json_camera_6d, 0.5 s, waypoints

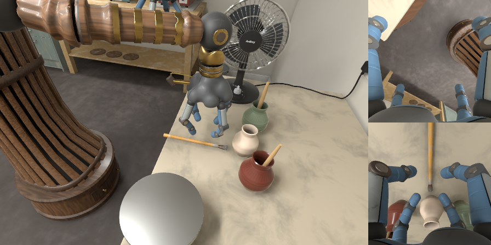R 69 7 646, 0 76 66, 85 -34 39, 71, tips 0 -48 179, 43 0 178, 0 43 178, -43 0 178. L -99 -379 825, -4 75 67, -24 64 -73, 195, tips 0 110 179, 110 0 179, 0 -110 179, -110 0 179. Camera 526, 4 -75 -66
{"right": {"position": [0.069, 0.007, 0.646], "rotation": [-0.519, -0.559, 0.646, 0.854, -0.342, 0.391], "gripper": 0.071, "thumb": [0.000, -0.048, 0.179], "index": [0.043, 0.000, 0.178], "middle": [0.000, 0.043, 0.178], "ring": [-0.043, 0.000, 0.178]}, "left": {"position": [-0.099, -0.379, 0.825], "rotation": [0.969, 0.192, -0.153, -0.242, 0.638, -0.731], "gripper": 0.195, "thumb": [0.000, 0.110, 0.179], "index": [0.110, 0.000, 0.179], "middle": [0.000, -0.110, 0.179], "ring": [-0.110, 0.000, 0.179]}}

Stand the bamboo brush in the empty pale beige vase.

{"right": {"position": [0.071, 0.011, 0.649], "rotation": [-0.519, -0.554, 0.651, 0.855, -0.347, 0.387], "gripper": 0.074, "thumb": [0.000, -0.047, 0.179], "index": [0.047, 0.000, 0.179], "middle": [0.000, 0.047, 0.179], "ring": [-0.047, 0.000, 0.179]}, "left": {"position": [-0.099, -0.379, 0.825], "rotation": [0.969, 0.192, -0.153, -0.242, 0.639, -0.730], "gripper": 0.195, "thumb": [0.000, 0.110, 0.179], "index": [0.110, 0.000, 0.179], "middle": [0.000, -0.110, 0.179], "ring": [-0.110, 0.000, 0.179]}}
